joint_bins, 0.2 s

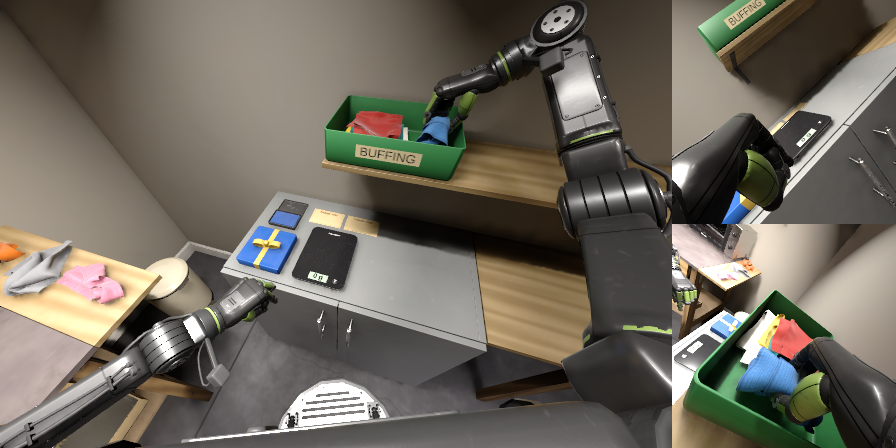R joints 84 38 -39 55 97 -98 -48, 580 -270 1204, 3 18 -98, 36 92 18, 4, tips 17 34 123, 16 61 124, 7 45 63, -10 43 56, -22 41 51. L joints -9 60 -32 131 23 -19 19, 346 133 892, 34 -34 -88, -63 61 -48, 0, tips 21 -44 81, 17 -48 125, 6 -43 74, -10 -40 66, -22 -39 60. Torso joints 476. Base. Camera 101 -6 1443, 66 -5 -75, -8 -100 0

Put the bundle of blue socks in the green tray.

136 123 118 123 118 119 129 0 128 128 128 128 128 128 128 128 128 128 128 128 128 128 128 128 128 128 128 128 128 128 0 128 128 128 128 128 128 128 128 128 128 128 128 128 128 128 128 128 128 128
